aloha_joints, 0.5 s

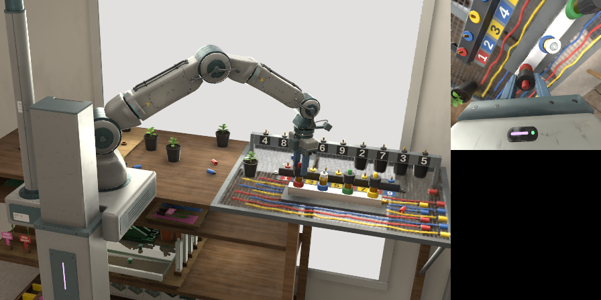R joints 60 55 2 67 -1 58 -10, 394 -554 108, 0 1 -100, -75 -66 -1, 36. Torso joints 598. Base. Camera -1424 -758 962, 89 23 -40, 26 -97 3
[1.044, 0.961, 0.028, 1.172, -0.024, 1.021, -0.171, 0.33, 0.598, 0.000, 0.000, 0.000]

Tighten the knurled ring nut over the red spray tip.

[0.909, 0.970, -0.223, 1.177, 0.203, 1.023, 0.758, 0.24, 0.598, 0.000, 0.000, 0.000]
